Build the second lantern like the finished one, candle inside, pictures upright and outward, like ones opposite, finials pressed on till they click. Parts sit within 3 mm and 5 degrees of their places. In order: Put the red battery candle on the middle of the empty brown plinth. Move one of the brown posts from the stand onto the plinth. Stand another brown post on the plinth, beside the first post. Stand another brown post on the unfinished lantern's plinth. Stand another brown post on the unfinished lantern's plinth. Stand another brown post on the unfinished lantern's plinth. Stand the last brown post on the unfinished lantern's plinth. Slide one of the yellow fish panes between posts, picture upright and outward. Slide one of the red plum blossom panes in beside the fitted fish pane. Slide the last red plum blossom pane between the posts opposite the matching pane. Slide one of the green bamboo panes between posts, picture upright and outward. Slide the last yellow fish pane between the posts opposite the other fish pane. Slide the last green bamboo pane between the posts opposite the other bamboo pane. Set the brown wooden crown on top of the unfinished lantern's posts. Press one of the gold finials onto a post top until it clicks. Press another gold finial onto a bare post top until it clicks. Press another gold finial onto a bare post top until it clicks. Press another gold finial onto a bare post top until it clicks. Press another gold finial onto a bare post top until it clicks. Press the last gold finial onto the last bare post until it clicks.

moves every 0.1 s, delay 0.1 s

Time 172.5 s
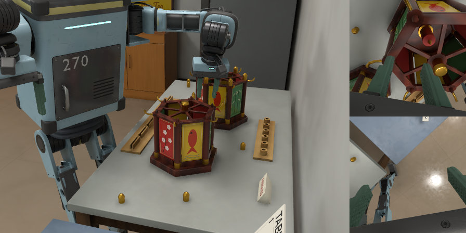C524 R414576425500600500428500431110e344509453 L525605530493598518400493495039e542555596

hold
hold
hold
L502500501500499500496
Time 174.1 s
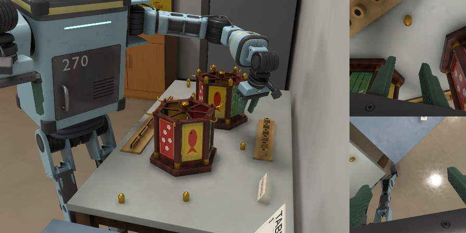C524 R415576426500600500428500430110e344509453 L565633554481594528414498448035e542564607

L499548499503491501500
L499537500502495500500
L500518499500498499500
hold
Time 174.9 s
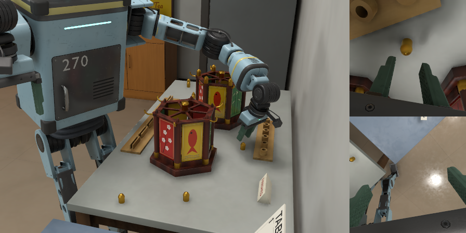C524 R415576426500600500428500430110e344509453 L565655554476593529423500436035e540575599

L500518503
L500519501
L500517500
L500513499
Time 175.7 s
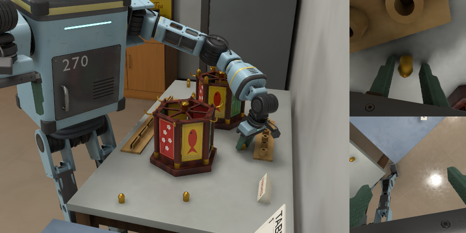C524 R415576426500600500428500430110e344509453 L565666555476593529423500436035e538581596

L500500500500499500464
hold
L500500500500500500500
hold
hold
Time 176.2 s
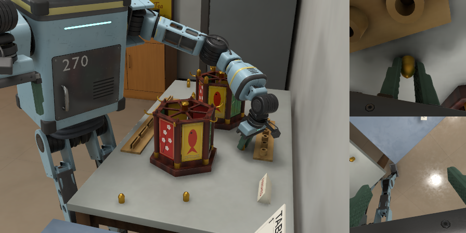C524 R415576426500600500428500430110e344509453 L565666555476593529423500436019e538581596

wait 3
L500494500
L500485500
L500466500500499500500
L500449501500497500500e508473516
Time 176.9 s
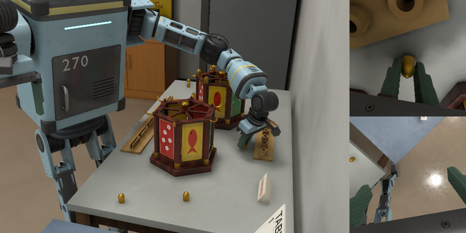C524 R415576426500600500428500430110e344509453 L565663555476593529423500436019e539579598

L499438500500492500500e508469518
L497435499500487501500e506472517
L494437497501484501500e505476514
L490437492500483501500e504476510
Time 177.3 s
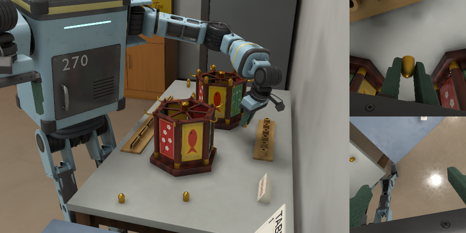C524 R415576426500600500428500430110e344509453 L564638555474593525431500428019e542567605

L479444482500483501500
L469450473500483500500
L461461466500484500500
L457471461500484501500
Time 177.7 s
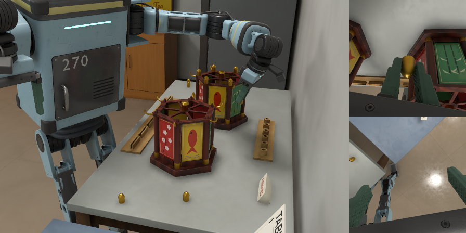C524 R415576426500600500428500430110e344509453 L554611546468593517454500411019e543558607

L454481458500483501500e500494480
L453490457500483501500e499496478
L456498461500485500500e498500478
L463503466499487500500e497503480
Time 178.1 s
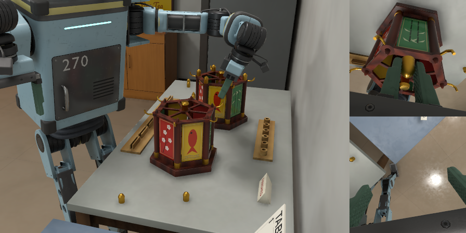C524 R415576426500600500428500430110e344509453 L537604530464593510474500403019e543556600

L477515478499489500500
L489523489500492501500
L497518497
L500506499
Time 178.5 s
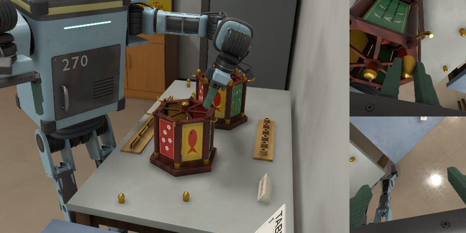C524 R415576426500600500428500430110e344509453 L525610519462593504491501400019e542560593

hold
hold
L501505502
L502510503
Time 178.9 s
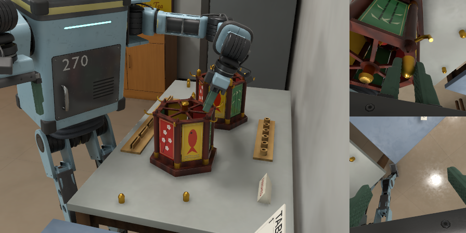C524 R415576426500600500428500430110e344509453 L525611519463593504491500400019e542560593

L502512502499500500500
L501511500
L500507500
hold
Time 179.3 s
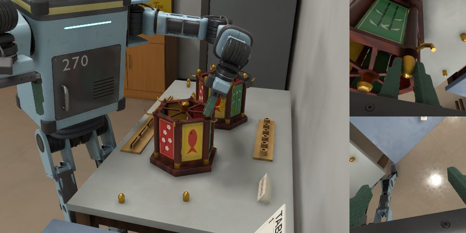C524 R415576426500600500428500430110e344509453 L526615520463593503491499400019e542562595

hold
L500504500
L500508500501500500500
L500510500
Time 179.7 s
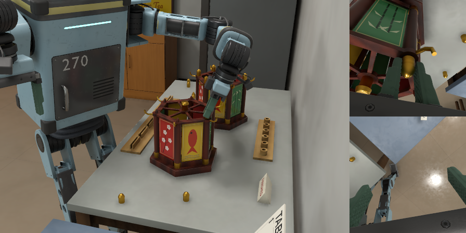C524 R415576426500600500428500430110e344509453 L526617520463593503491499400019e542563595

L500512500
L500512501
L500510502
L500505502
